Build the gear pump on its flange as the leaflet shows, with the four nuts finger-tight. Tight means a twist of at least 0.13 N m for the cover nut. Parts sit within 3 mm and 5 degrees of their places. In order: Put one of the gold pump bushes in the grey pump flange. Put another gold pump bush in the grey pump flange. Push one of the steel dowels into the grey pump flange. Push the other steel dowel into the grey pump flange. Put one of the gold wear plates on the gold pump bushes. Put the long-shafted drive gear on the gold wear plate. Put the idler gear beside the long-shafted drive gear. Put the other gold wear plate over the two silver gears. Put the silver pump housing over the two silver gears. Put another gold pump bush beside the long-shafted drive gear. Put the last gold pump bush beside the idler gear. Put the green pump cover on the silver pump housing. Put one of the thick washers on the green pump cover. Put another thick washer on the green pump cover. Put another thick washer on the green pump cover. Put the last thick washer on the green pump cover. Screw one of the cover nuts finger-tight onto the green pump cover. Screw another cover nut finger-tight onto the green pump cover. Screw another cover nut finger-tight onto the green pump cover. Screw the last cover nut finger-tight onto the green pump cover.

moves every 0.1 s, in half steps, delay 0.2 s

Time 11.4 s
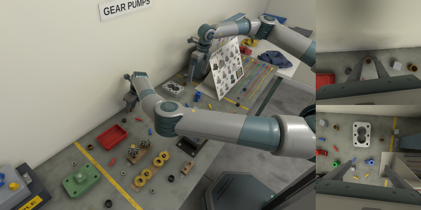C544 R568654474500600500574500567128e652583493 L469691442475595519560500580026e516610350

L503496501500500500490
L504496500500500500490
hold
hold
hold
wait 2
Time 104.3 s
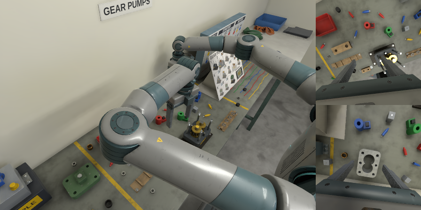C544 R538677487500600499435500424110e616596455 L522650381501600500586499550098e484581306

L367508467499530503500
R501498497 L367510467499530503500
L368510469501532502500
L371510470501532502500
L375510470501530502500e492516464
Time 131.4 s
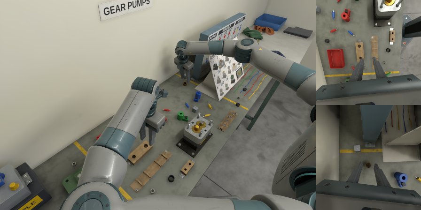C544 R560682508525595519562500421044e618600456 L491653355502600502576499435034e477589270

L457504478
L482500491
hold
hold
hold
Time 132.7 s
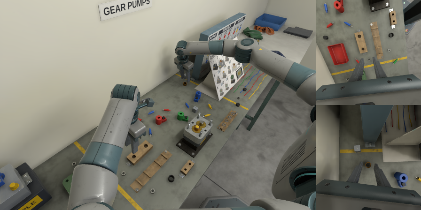C544 R560682508525595519562500421044e618600456 L481654350500600501567500426034e477590265

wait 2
R504506498
R503516496
R503530496
R501536497
R501536497
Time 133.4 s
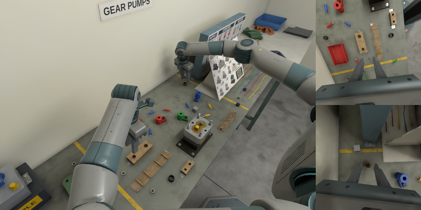C544 R560685508525595519562500421044e618601456 L481654350500600501567500426034e477590265

R502528499
R504516498
hold
hold
hold
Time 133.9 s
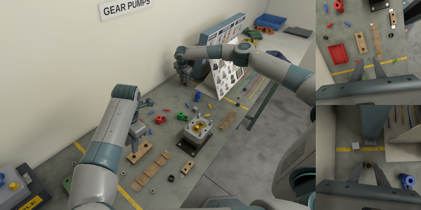C544 R560691508525595519562500421044e617605456 L481654350500600501567500426034e477590265

R503498496500500500460
R504498498500500500460
R504498498500500500460
R502498499500500500490
R502498499500500500490
R501498497500500500490
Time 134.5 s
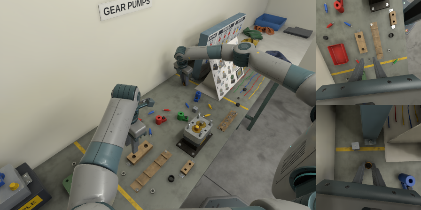C544 R560691508525595519562500421025e617605456 L481654350500600501567500426034e477590265

hold
hold
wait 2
R504478498
R504454498
R504426498
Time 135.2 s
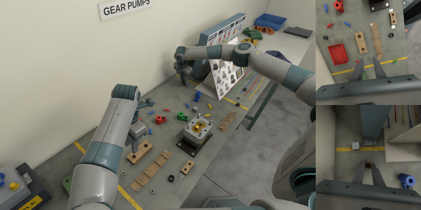C544 R560690508525595519562500421025e617604456 L481654350500600501567500426034e477590265

R504410494
R502400472
R502396448
R504406419
R505418398
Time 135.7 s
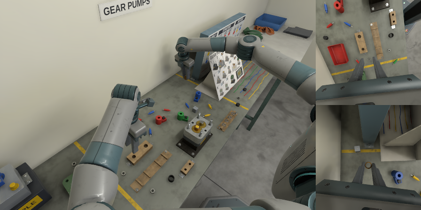C544 R560670502525595520562500421025e622593458 L481654350500600500567500426034e477590265

R505434385e526452503
R504444377e515456499
R505452374e507462497
R505458369e502468495
R504464368
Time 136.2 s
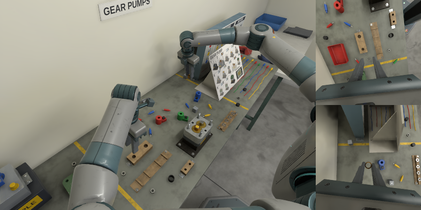C544 R560657480524595520562501422025e629582459 L481654350500600501567500426034e477590265

R504468368
R504472368
R503474366
R505478365
R504480363
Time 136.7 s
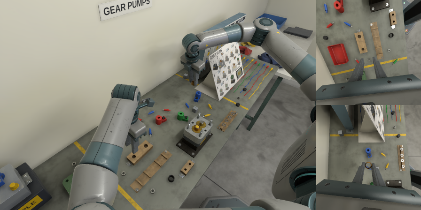C544 R561650449525595520562501421025e627576457 L481654350500600500567500426034e477590265

R504484363e452480474
R502486364e448476469
R504488363e442480466
R504492363
R505494365
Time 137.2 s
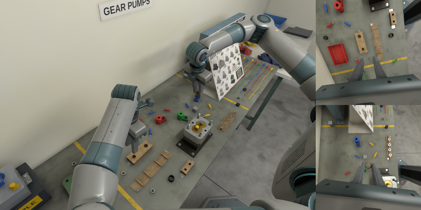C544 R561647423525595520562501421025e618571452 L481654350500600500567500426034e477590265

R504502368
R505516378
R505534394
R503548432
R504554467
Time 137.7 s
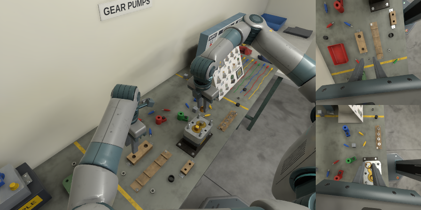C544 R562650394525595520562500421025e603570443 L481654350500600501567500426034e477590265

R505540491
R504520498
hold
hold
hold
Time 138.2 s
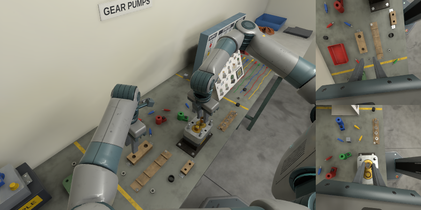C544 R562657392525595519562500421025e599575441 L481654351500600500567500426034e477590265

R503498501
hold
hold
R504498505
hold
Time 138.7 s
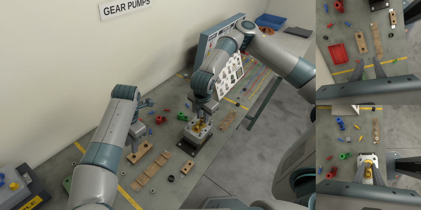C544 R562657392525595519562500421025e599575441 L481654350500600501567500426034e477590265

hold
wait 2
R502500499
R504502498
R504506498
R504510500
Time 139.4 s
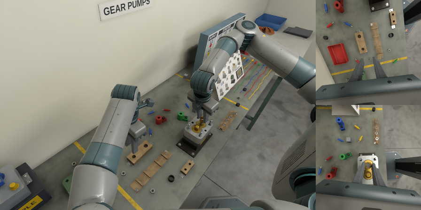C544 R562657392525595519562500421025e600575442 L481654350500600501567500426034e477590265

R503510501
R503510501
R502510499
R502512499
R504514500
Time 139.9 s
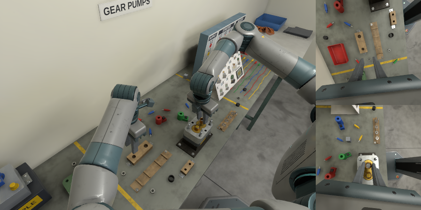C544 R562659392525595519562500421025e599576442 L481654350500600501567500426034e477590265

R503512501
R504512500e497504499
R504512500
R504508500
hold
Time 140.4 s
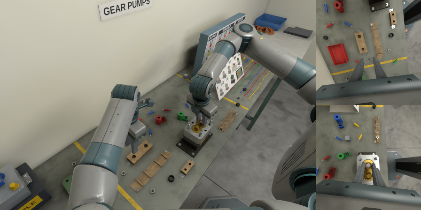C544 R562662392525595519562500421025e599578442 L481654350500600501567500426034e477590265

hold
R503502501500500500510
R503502501500500500509
R503500501
hold
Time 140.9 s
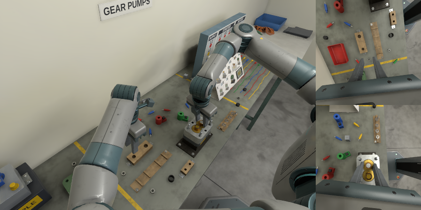C544 R562663392525595519562500421034e599578442 L481654350500600501567500426034e477590265

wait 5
R504498498
hold
hold
hold
R502480499 L482502495500500500540
R503458501 L458510487500500500540
R506434504499500503500 L425520476500500500540
R516424510499498503500 L401528467500500500540
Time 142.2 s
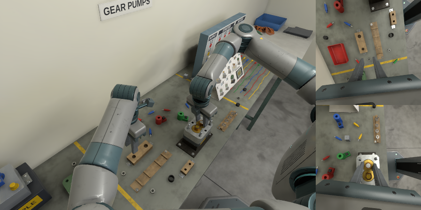C544 R562661392525595519562500421034e599576441 L479655350500600501567500426051e477591264

R543436531496496506500 L384534464498500501535e500514487
R570458555493492508500 L379538464
R592480574491490509500 L377542465
R599494579491488509500e641510575 L379544464
R599500579491490509500e649516567 L381550463
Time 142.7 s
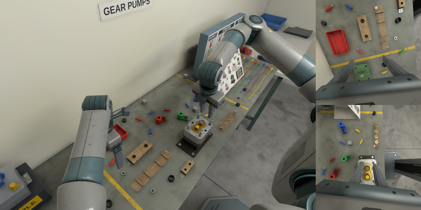C544 R569649398521596518564500423034e615570450 L456662343501600500567499426110e477595261

R598504576491490509500e656522559 L387554462
R598506576491490509500e666530552 L410556469
R600508577491488509500e672536541 L438548481
R601508578491488509500e677540527 L469532490
R601510578491488509500e679542513
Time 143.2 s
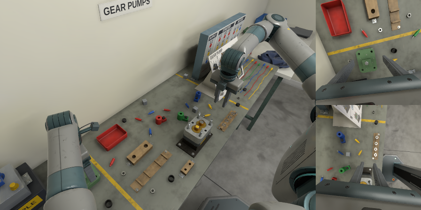C544 R590650415512599512570500429034e650575463 L433673336501600500567499426110e477600264

R600510577491490509500
R598510576491490509500 L502498499501500502500
R597512574490490507500
R593512571490490507500
R577510561492490506500
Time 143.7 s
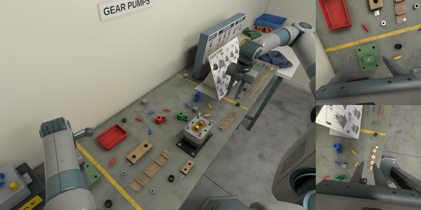C544 R611652432504600505576500435034e690585463 L430676335500600500567500426110e477601264

R559508545495492504500
R534504526
hold
hold
R502498499500500500500
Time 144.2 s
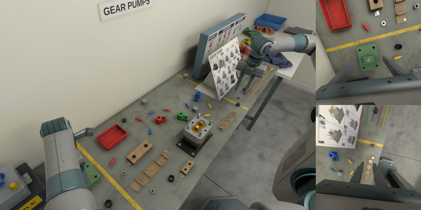C544 R625654443500600500580500440034e709591457 L430676335500600500567500426110e477601264

hold
hold
hold
R501498497
hold
